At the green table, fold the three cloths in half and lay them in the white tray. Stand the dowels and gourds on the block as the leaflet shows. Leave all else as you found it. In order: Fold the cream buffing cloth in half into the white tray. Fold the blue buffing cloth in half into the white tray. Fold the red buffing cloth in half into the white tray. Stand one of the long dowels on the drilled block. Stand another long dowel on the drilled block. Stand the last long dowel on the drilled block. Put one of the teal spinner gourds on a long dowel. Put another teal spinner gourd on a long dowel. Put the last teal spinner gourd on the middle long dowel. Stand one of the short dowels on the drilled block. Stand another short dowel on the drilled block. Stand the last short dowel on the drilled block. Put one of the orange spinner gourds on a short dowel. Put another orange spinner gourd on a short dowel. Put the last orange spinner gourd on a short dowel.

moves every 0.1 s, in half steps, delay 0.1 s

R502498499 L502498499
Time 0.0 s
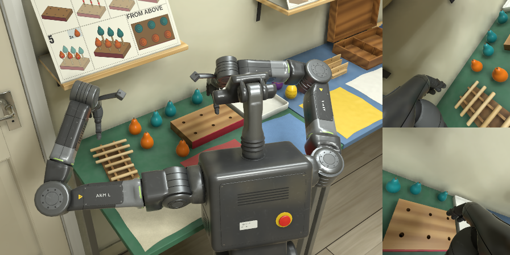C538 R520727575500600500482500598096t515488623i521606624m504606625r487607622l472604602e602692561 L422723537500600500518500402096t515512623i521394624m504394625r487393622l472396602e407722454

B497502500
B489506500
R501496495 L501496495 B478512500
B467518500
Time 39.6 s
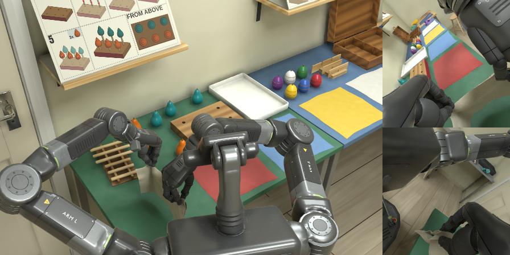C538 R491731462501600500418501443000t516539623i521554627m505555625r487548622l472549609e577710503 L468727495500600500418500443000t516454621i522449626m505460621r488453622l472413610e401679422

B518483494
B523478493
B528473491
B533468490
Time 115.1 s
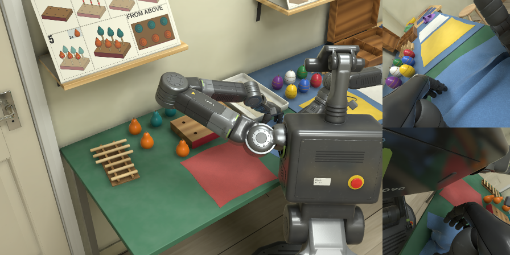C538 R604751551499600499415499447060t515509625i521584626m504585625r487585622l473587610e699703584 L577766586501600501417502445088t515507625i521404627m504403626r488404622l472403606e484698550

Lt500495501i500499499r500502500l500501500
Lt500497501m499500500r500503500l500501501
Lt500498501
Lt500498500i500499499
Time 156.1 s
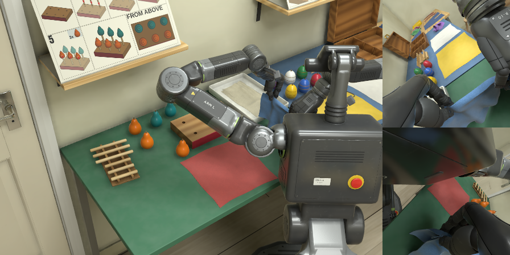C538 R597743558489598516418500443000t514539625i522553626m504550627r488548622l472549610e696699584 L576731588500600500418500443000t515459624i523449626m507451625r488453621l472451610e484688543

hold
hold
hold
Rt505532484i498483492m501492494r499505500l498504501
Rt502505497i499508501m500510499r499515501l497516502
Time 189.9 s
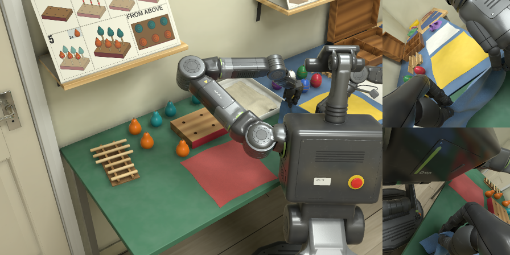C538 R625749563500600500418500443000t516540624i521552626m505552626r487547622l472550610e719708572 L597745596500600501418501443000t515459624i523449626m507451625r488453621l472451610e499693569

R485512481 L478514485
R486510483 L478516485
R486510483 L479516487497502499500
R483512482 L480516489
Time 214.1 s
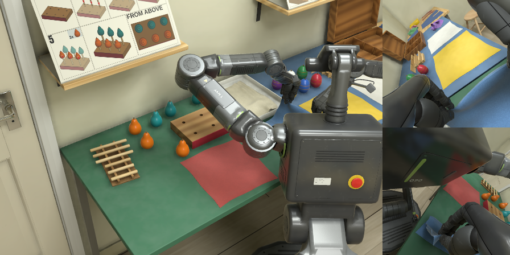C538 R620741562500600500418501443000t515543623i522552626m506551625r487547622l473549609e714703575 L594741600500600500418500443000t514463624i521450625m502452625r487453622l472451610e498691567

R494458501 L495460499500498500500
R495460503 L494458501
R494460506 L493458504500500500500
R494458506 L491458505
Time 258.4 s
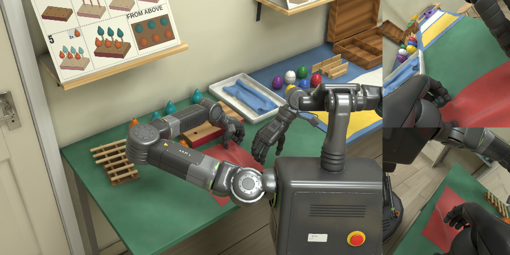C538 R567752529499600500418500443060t515509625i521585626m504585625r488585622l472587609e663701539 L539765562501600501418502443034t515479624i521432625m504429625r487431621l473428609e464708494

Lt503474493i499513497m500508499
L502502499t504461486i499519493m500510496l500506500
Lt504466487m500509497r500503500l500504500
Lt502483493i500511496m500508498r500505500l500505500
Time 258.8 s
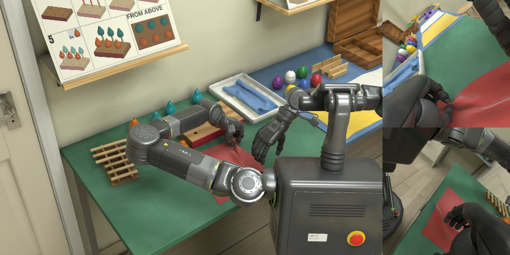C538 R567752529499600500418500443060t515509625i521585626m504585625r488585622l472587609e663701539 L539766562502600501418502443001t516458619i520443622m504440623r487437621l473435609e464708494

Lt501490496i500510497m500504500r500505500l500505500
Lt500497500i500507499m500502501r500505500l500505500
Lt500500501i500506500r500504500l500504500
Lt500503502i500504500m500501501r500504500l500504500
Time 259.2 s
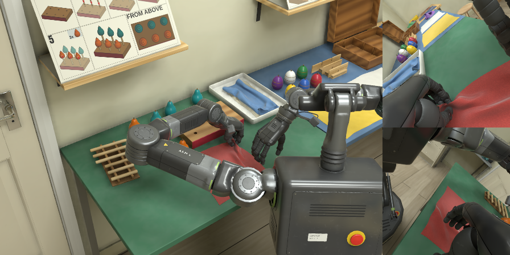C538 R567752529499600500418500443060t515509625i521585626m504585625r488585622l472587609e663701539 L539766562502600501418503443001t516458620i521443624m504442624r487443621l472441609e463708494

Lt499503502r500504500l500503500
Lt499504502i500502500m500501501l500503500
Lt499504501r500502500
Lt499503501i500502500m500501500r500502500l500502500
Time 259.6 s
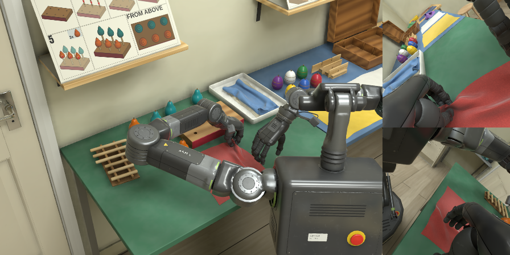C538 R567752529499600500418500443060t515509625i521585626m504585625r488585622l472587609e663701539 L539766562503600501418503443002t516461622i521445625m504443625r487447622l472445609e463708494

Lt500496499i500505499m500503499
Lt501489496i499508497m500505498
Lt501486495i499510496m501505498r500501500l500501500
hold
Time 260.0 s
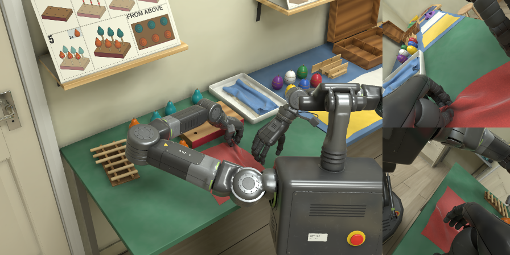C538 R567752529499600500418500443060t515509625i521585626m504585625r488585622l472587609e663701539 L539766562503600501418503443001t516461622i521446625m504445624r487449622l472447609e463708494

hold
L501492497i500510496m500505498r500501500l500501500
L501482497t502486495
L501470497501502502500
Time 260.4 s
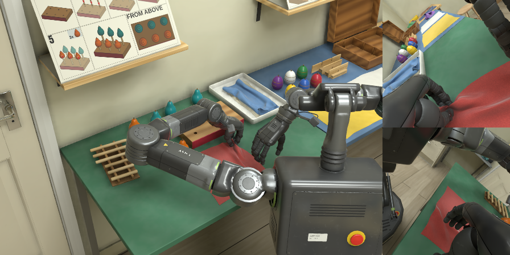C538 R567752529499600500418500443060t515509625i521585626m504585625r488585622l472587609e663701539 L539765562502600501418503443000t515461622i521446625m504445624r487450622l472448609e463708494

L502464496r500501500
L504462495499500503500i499511496l501501500
L504462495
L503462494498500504500
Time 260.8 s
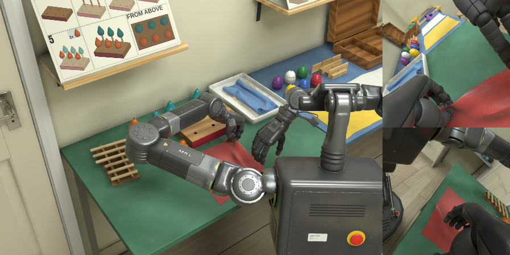C538 R567752529499600500418500443060t515509625i521585626m504585625r488585622l472587609e663701539 L539758562501600501418502443000t516460623i521446625m504445624r487451622l472449609e464706493

L504462491
L505460493t501486495m500504499r500501500
L505462493e500498500
L504462491498500501500i499512496
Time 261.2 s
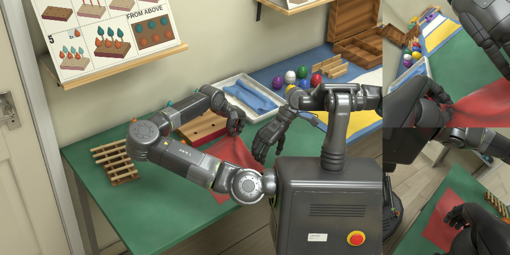C538 R567752529499600500418500443060t515509625i521585626m504585625r488585622l472587609e663701539 L539751560500600500418500443000t516460623i521446625m504447624r487451622l473449609e464703493

L504464491m500504499l500501500
L505462493t501485494r500501500
L507462492i498513495m501504498l500502500
L507470492m501504498
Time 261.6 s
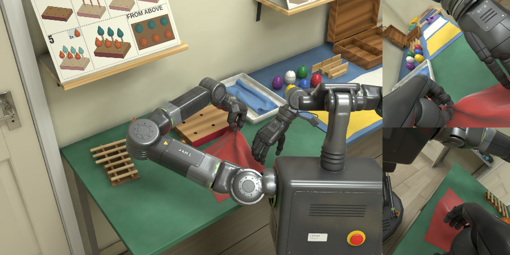C538 R567752529499600500418500443060t515509625i521585626m504585625r488585622l472587609e663701539 L540744559500600499418499443000t516460623i522446626m504449624r487452622l473450609e464702493

L505478493
L501488495t502484494
L501494497
hold
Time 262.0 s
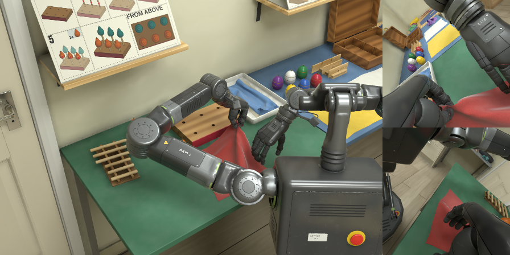C538 R567752529499600500418500443060t515509625i521585626m504585625r488585622l472587609e663701539 L540740558500600499418499443000t515460623i521446626m504449624r487453622l473451609e465701492

hold
hold
Li499514495
hold
hold
Lm500505498
Lt502483493
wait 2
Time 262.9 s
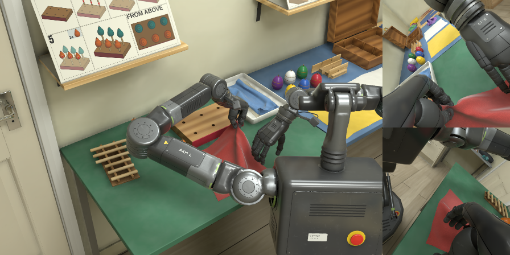C538 R567752529499600500418500443060t515509625i521585626m504585625r488585622l472587609e663701539 L540740558500600499418499443000t515460623i522447626m504449624r487453622l473451609e465701492

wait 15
R500498500504500502500 L503494498
R498500501506500503500 L503488498
R497502502510500506500 L502482496
R495502503512500509500 L502480496
R494502506515500510500 L504480495502500499500
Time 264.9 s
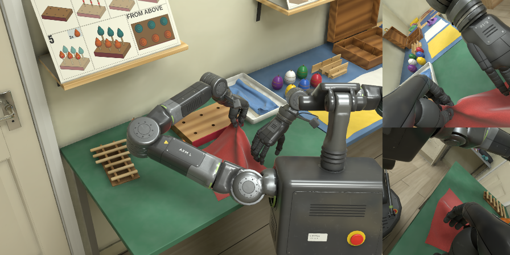C538 R566753530497600504418500443060t515509625i521585626m504585625r488585622l472587609e663700538 L540738558499600500418499443000t515460623i522447626m504449624r487453622l473451609e465700492

R494504506515500510500 L504480495
R492504507514500508500 L504478495
R493504504512500509500e503494498 L502478496
R493504504513500511500e505492497 L502478496
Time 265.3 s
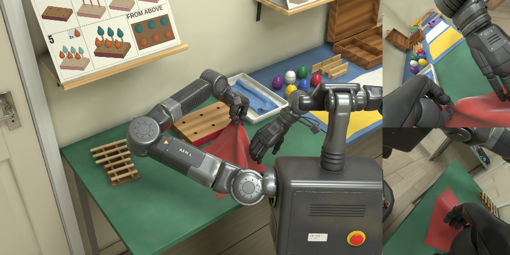C538 R564754532491599514418500443060t515509625i521585626m504585625r488585622l472587609e664700538 L541735557500600500418500443000t515460623i522447626m504449624r487453622l473451609e465699492

R494504506515500510500 L504480495
R495500503511500507500 L504484495
R498500501507500505500 L502488496
hold
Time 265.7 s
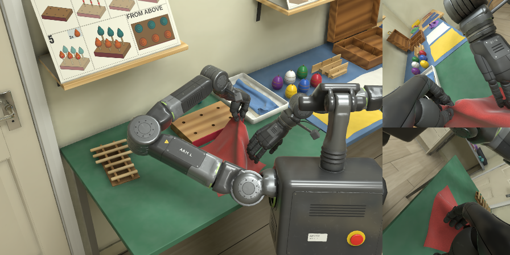C538 R562755533484596523418500443060t515509625i521585626m504585625r488585622l472587609e665698537 L541731557500600500418500443000t515460623i522447626m504449624r487453622l473451609e465698492

hold
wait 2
R499498498i500501500m500499500
R498500501t500504500i500496500m500495500r500495500l500495500
R496504505499498503500
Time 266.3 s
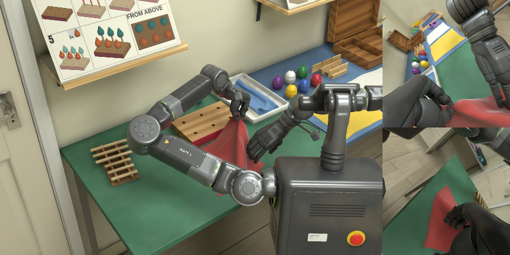C538 R562755534484596524418500443060t515509625i521585626m504585625r488585622l472587609e665698537 L541731557500600500418500443000t515460623i522447626m504449624r487453622l473451609e466698492

R493510508t500504500m500495500
R492512509498498504500t500500499i500500499m500499500r500497500l500498500
R490514510498498504500t501510499i500495499m500497499
R491514508498500504500t500501500i500498500m500499500
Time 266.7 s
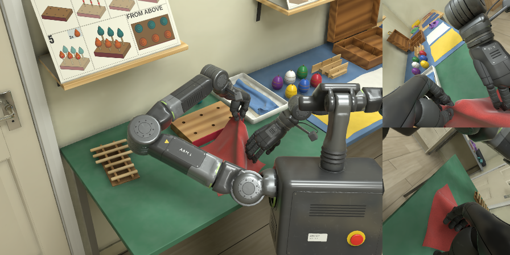C538 R561757535482596523418498442052t515513624i521581626m504579625r488580622l472582609e664701538 L541731557500600500418500443000t515460623i522447626m504449624r487453622l473451609e465698492

R492516509498500504500t500507500i500496500m500497500r500496500l500496500
R492516509t499497500i500500501m500501500r500500499l500500499
R492516509499498503500t500498500m500501500
R492516507i500501500l500502500
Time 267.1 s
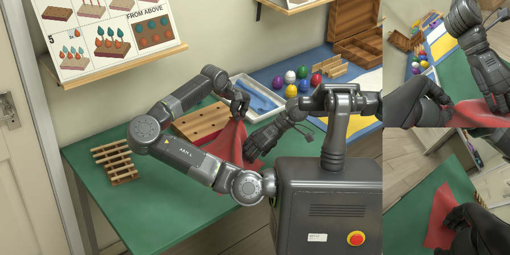C538 R558760538480596521419495442044t515518624i521577625m504577625r488577622l473579609e663706540 L541731557500600500418500443000t515460623i522447626m504449624r487453622l473451609e466698492

R492516507
R494518506
R498514504e494504501
R498510501
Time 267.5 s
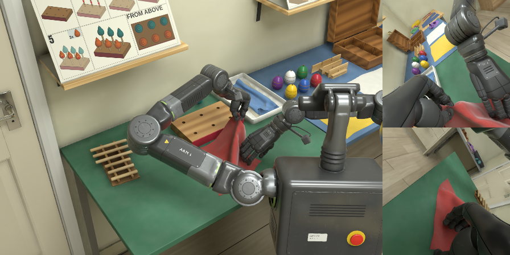C538 R556764539479595521419495441048t515515624i521578625m504579625r488579621l473581609e661710541 L541731557500600500418500443000t515460623i522447626m504449624r487453622l473451609e466698492

hold
hold
hold
hold
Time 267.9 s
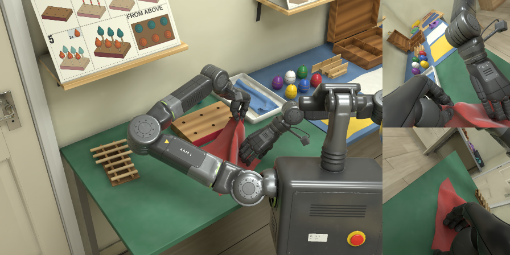C538 R556765540479595521419495441049t515515624i521578625m504579625r488579621l473581609e661709541 L541731557500600500418500443000t515460623i522447626m504449624r487453622l473451609e466698492

R502504499
R500504500501494502500t499501501
R499504503499484503500
R499504505498474501500
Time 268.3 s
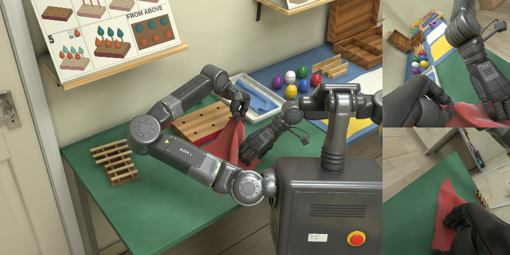C538 R556765540478595521421495439049t517515624i521578625m504579625r488579621l473581609e660709541 L541731557500600500418500443000t515460623i522447626m504449624r487453622l473451609e466698492

R495506507498472501500t497501500
R492506507500470500500t496500500
R494506506501470502500
R495506503499476503500t495499500
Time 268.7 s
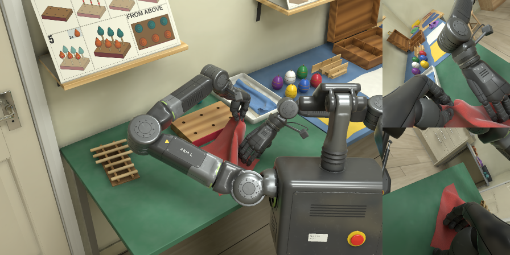C538 R555765541475595517434496425047t517516625i521578625m504579625r488579621l473581609e657715542 L541731557500600500418500443000t515460623i522447626m504449624r487453622l473451609e466698492

hold
R500504500
Rt496499499
hold
R500504500t498503500i500497500m500497500r500498500l500498500
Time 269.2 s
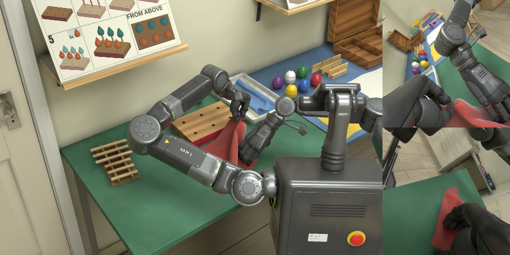C538 R554765541474595515439495421047t515516625i521578625m504579625r488579621l473581609e655718542 L541731557500600500418500443000t515460623i522447626m504449624r487453622l473451609e466698492

Rt500509500i500492500m500492500r500492500l500492500
Rt501505500i500494500m500494500r500494500l500494500
Rt501511498i500495499m500498499r500494500l500495500
R498502497498498501500t503526494i500489497m501495498r500496500l500496500
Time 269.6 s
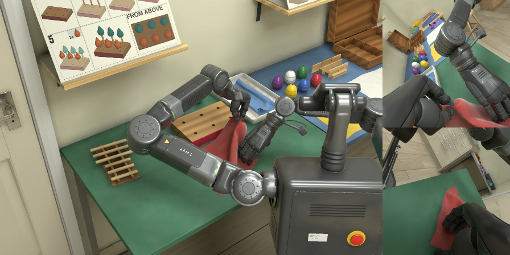C538 R554765541474595515439495421040t514518624i521572625m504573625r488573621l473575609e655718542 L541731557500600500418500443000t515460623i522447626m504449624r487453622l473451609e466698492

Rt504538487i500483495m501492497l500496500
R501500497t505534487i500483495m501490498r500497500l500496500
Rt502518493i500489497m500492499r500495500l500495500
R503498498t501507498i499491498m500493499r500493500l500494500
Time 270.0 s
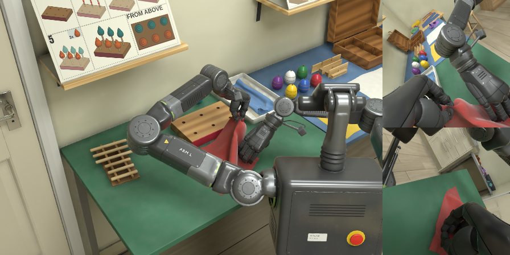C538 R554766541473595514440495420000t517550615i521558622m505565623r488569621l473571609e655719542 L541731557500600500418500443000t515460623i522447626m504449624r487453622l473451609e465698492

Rt498476510i500507504m499504503r500499500l500499500
hold
Ri500509503
Ri500509502
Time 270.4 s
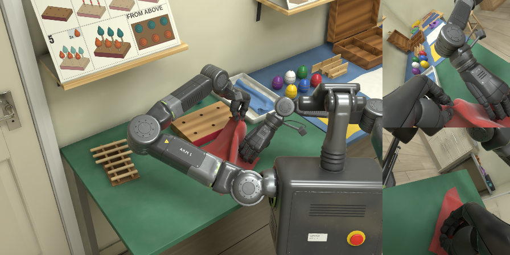C538 R554766541473595514440494420011t516536623i521560624m504565625r488566621l473568609e655719542 L541731557500600500418500443000t515460623i522447626m504449624r487453622l473451609e465697492

Rt500493501i500507501
Rt500493501i501506501
Rt500492501
Rt500492501
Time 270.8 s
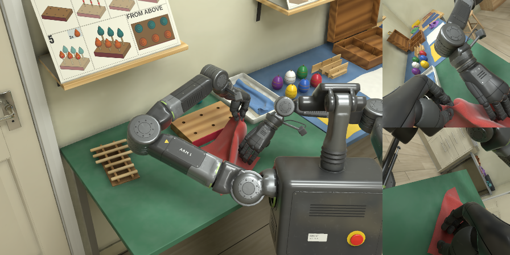C538 R554765541473595514440494420021t515531624i521566625m504567625r488567621l473568609e655719542 L541731557500600500418500443000t515460623i522447626m504449624r487453622l473451609e465698492

Rt500492501l500501500
R503496498t500487501i500510500m500506500r500506500l500506500 L503496498
R506486494t500480500i500517499m500511500r500512500l500512500e502486499 L505494501
R507478492504498502500t501479499i500516499m500512500r500512500l500511500 L506492503
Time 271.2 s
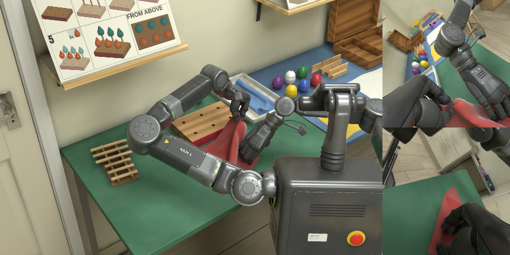C538 R554765541473595514440494420029t514525624i521569626m504568625r488568621l473570609e655719542 L541731557500600500418500443000t515460623i522447626m504449624r487453622l473451609e466697492

R510474490508494509500t500492500i500506500l500508500 L507490505
R514478488510492513500t500502500i500498500 L508490507
R515480489511490515500t500507500 L509490508
R515482489511490515500t500505500 L511490507
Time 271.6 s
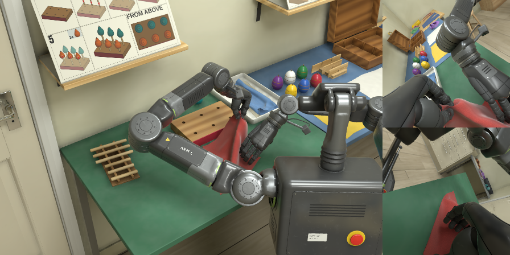C538 R556761540468593517443495418057t515509624i521582625m504579625r488579621l473582609e659717542 L542729558500600500418500443000t515460623i522447626m504449624r487453622l473451609e467696494

R517484493511490515500 L508488507
R517484493511490512500 L508488507
R518486494511492512500 L508490507
R519490496510492513500 L508490507
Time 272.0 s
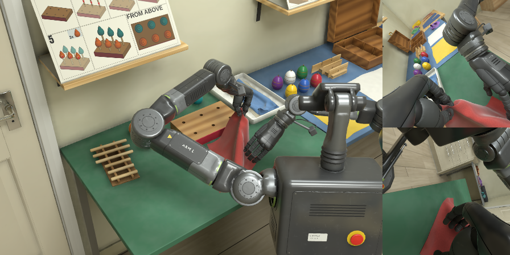C538 R558758538457588521449496414051t515514624i521580625m504580625r488580621l473582609e664718541 L544728560500600500418500443000t515460623i522447626m504449624r487453622l473451609e468694495

R520492498511490515500 L507490508
R521494500511490515500 L507488508
R521494500510490513500e530514492 L507490508
R519496501509492511500 L506490506
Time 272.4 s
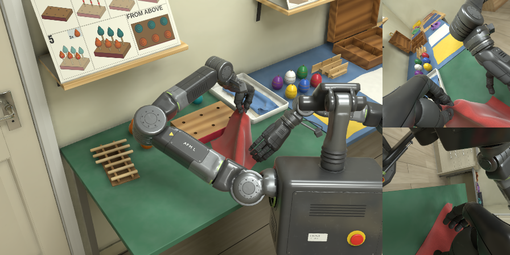C538 R561756538448582525455499411051t515514624i521580625m504580625r488580621l473582609e671722540 L545726562500600500418500443000t515460623i522447626m504449624r487453622l473451609e470692497

R516498500507494508500 L505492504
R509500499505496504500
R504498500
hold
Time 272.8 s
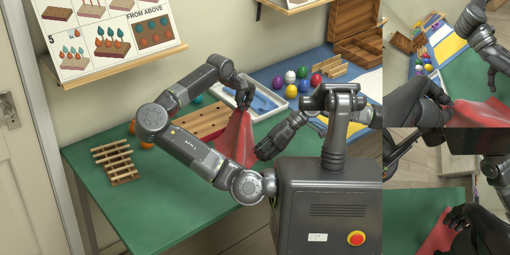C538 R564755539442577526459501409051t515514624i521580625m504580625r488580621l473582609e675724538 L546725564500600500418500443000t515460623i522447626m504449624r487453622l473451609e470691498

hold
R502498503499496503500 L503494498
R502498511499490503500 L503492498
R500498516499484503500 L502490499
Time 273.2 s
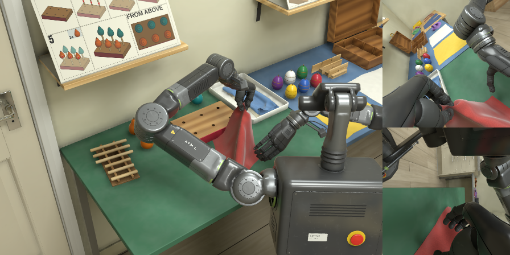C538 R564755540440576525462500408051t515514624i521580625m504580625r488580621l473582609e675724538 L546724564500600500418500443000t515460623i522447626m504449624r487453622l473451609e471691498

R499498522501478502500 L502488499
R498498524501476502500 L501486497
R498498524499478503500 L501488497
R498498524500478504500 L502488499
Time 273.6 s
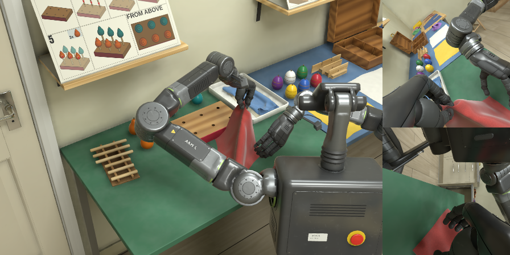C538 R563755544436576516476500403051t515514624i521580625m504580625r488580621l473582609e670728539 L546723564500600500418500443000t515460623i522447626m504449624r487453622l473451609e471691498

R498498524502478503500 L503488498
R498498524501476502500e463498508 L503486498
R498496524501476502500 L501486497
R499496526501478502500 L501488497
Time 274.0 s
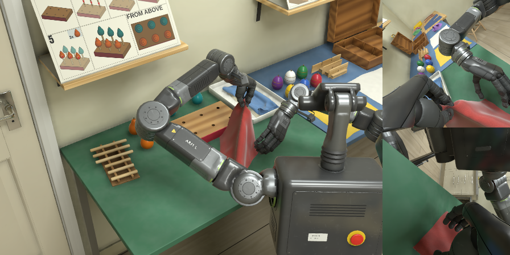C538 R563755549433574504493499400051t515514624i521580625m504580625r488580621l473582609e663730541 L546720564500600500418500443000t515460623i522447626m504449624r487453622l473451609e471690498

R500498523501480502500 L502488496
R499498519501482502500 L503490498
R500498512501488502500 L502492499
R500498504501494502500 L502494499
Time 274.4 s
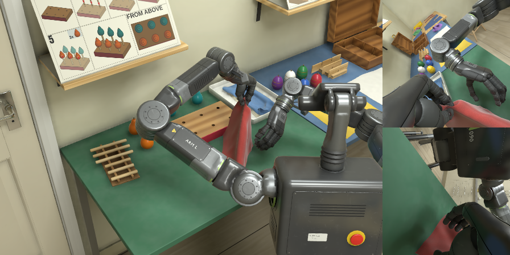C538 R562755554432573495507500400051t515514624i521580625m504580625r488580621l473582609e655729542 L546719564500600500418500443000t515460623i522447626m504449624r487453622l473451609e472689498

hold
hold
hold
hold
R504498500 L505498493
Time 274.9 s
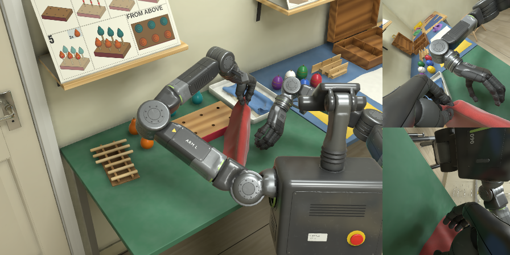C538 R562755554432573494508500400051t515514624i521580625m504580625r488580621l473582609e654729542 L546718564500600500418500443000t515460623i522447626m504449624r487453622l473451609e472689498

R509496499500498500500 L509498488
R514496501500496500500 L513496486
R517496502500496500500 L515498482
R517496502500496500500 L517498481
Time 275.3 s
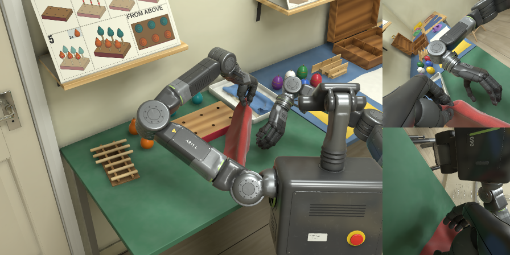C538 R564755554432573493510500401051t515514624i521580625m504580625r488580621l473582609e654729542 L547718562500600500418500443000t515460623i522447626m504449624r487453622l473451609e472689498

R516496500500496500500 L516498479
R516496500500496500500 L516498479
R517496502500496500500 L517498481
R519496501502494499500e503490501 L517498481
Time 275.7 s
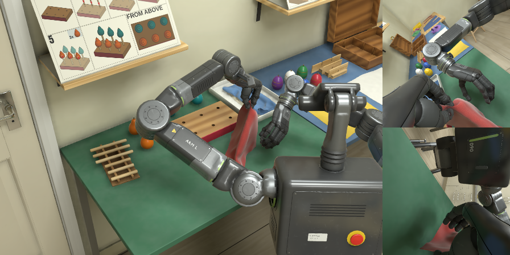C538 R567755555432573491513500401051t515514624i521580625m504580625r488580621l473582609e656730542 L550719558500600500418500443000t515460623i522447626m504449624r487453622l473451609e472688497

R519496501502494499500 L517498481498502501500
R517496502500496500500 L516496479
R517496502500496500500 L516498479
R514496501500496500500 L514498485
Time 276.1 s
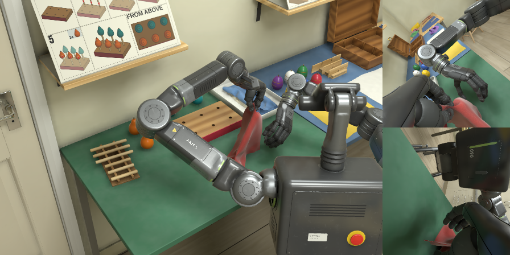C538 R570754556433573489516500401051t515514624i521580625m504580625r488580621l473582609e657728542 L553718554499600499417499444000t515460623i522447626m504449624r487453622l473451609e472687497

R509496499 L510498490
R505498497 L505496493
R503498498
hold
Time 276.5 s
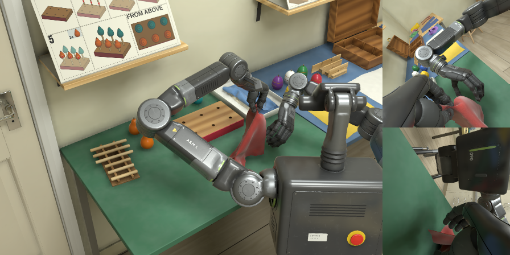C538 R572754556433573488518500402051t515514624i521580625m504580625r488580621l473582609e657728542 L555718553500600499417499444000t515460623i522447626m504449624r487453622l473451609e472686497

L503498498
hold
hold
hold
